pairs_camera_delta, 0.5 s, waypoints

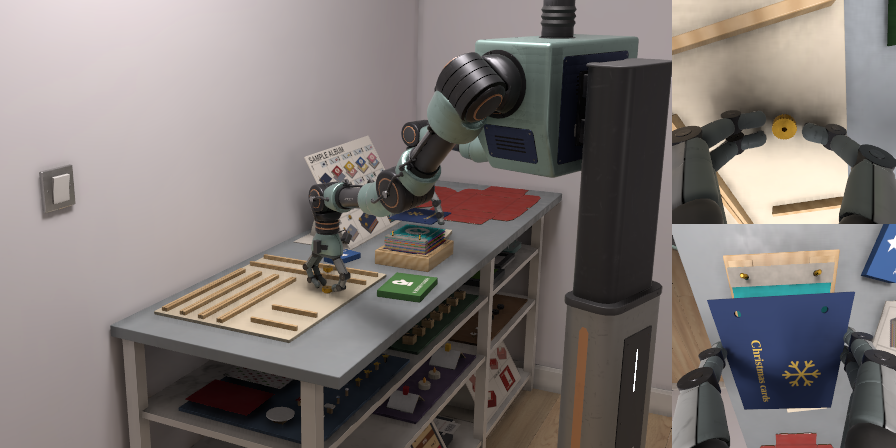R 226 -21 2424, 1 96 27, -89 -12 45, 123, tips 0 -72 146, 12 68 147, -12 69 147. L -21 161 2153, 0 96 26, 71 19 -68, 35, tips 0 27 130, 12 -25 130, -12 -25 131. Base. Camera 741, 0 -96 -26

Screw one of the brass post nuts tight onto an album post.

R: position x=-1 y=+0 z=+0 grip=-15 thumb thumb_x=+0 thumb_y=+21 thumb_z=+5 index index_x=+0 index_y=-17 index_z=+4 middle middle_x=+0 middle_y=-18 middle_z=+4 | L: position x=-1 y=+6 z=+0 rotation rx=+0.1 ry=+0.0 rz=+0.1 grip=-1 thumb thumb_x=+0 thumb_y=+1 thumb_z=+0 index index_x=+0 index_y=+0 index_z=+0 middle middle_x=+0 middle_y=-1 middle_z=+0 | base forward=+0 left=+0 turn_left=+0.0
